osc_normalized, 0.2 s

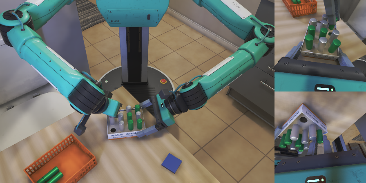R 624 -70 66, -47 19 -86, -38 -92 0, 17. L 641 24 24, 11 -85 -51, -99 -13 0, 97. Camera 1116 22 696, -68 0 -74, 0 100 0

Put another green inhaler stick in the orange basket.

[0.000, 0.002, 0.138, 0.000, 0.000, 0.000, 0.76, 0.000, 0.000, 0.000, 0.000, 0.000, 0.000, -0.68]
